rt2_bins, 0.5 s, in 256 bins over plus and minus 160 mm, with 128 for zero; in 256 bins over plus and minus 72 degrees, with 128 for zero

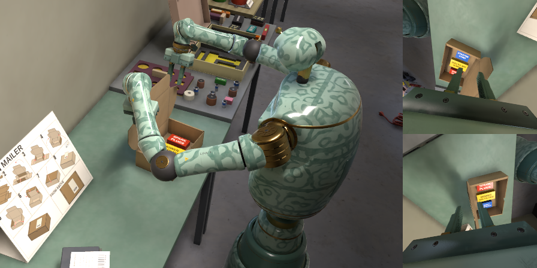R 589 -182 1043, -2 30 -95, -100 0 2, 34. L 531 150 1048, 1 -28 -96, 98 18 -5, 34. Base. Camera -161 1378 2115, 29 -74 -61, -89 -43 11

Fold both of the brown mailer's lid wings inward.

0 128 128 128 128 128 128 177 166 120 124 126 126 114 176 128 128 128
